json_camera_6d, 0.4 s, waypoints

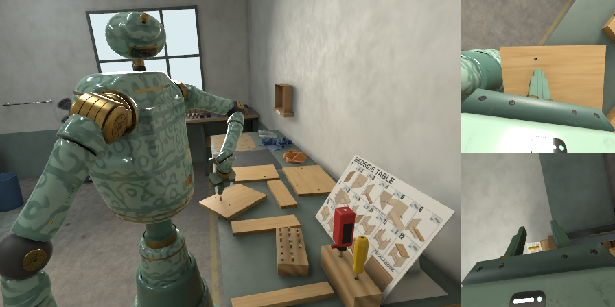R -190 487 515, 91 9 -41, 6 94 33, 50. L -49 179 1212, -14 75 65, 88 -21 43, 0. Base. Camera 1443, -7 -94 -32
{"right": {"position": [-0.190, 0.487, 0.515], "rotation": [-0.411, 0.325, -0.852, 0.059, 0.942, 0.331], "gripper": 0.050}, "left": {"position": [-0.049, 0.179, 1.212], "rotation": [-0.455, -0.631, 0.628, 0.879, -0.206, 0.430], "gripper": 0.000}, "base": [0.000, 0.000, 0.000]}

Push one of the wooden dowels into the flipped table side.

{"right": {"position": [-0.190, 0.487, 0.515], "rotation": [-0.411, 0.325, -0.852, 0.059, 0.942, 0.331], "gripper": 0.050}, "left": {"position": [-0.049, 0.204, 1.222], "rotation": [-0.455, -0.630, 0.629, 0.879, -0.206, 0.430], "gripper": 0.000}, "base": [0.000, 0.000, 0.000]}
